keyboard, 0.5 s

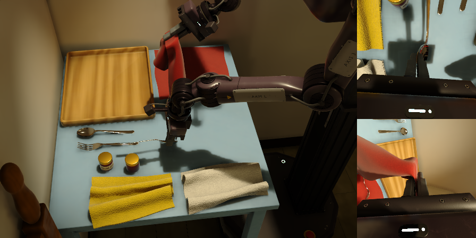R -30 746 975, -81 57 -9, -57 -82 -3, 4. L -28 981 768, -20 98 -3, -12 0 99, 2. Base. Camera 1039, 0 75 66, 100 0 0

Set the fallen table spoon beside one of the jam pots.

R> z3 L> a13 f17 s4 q1 l3 z3
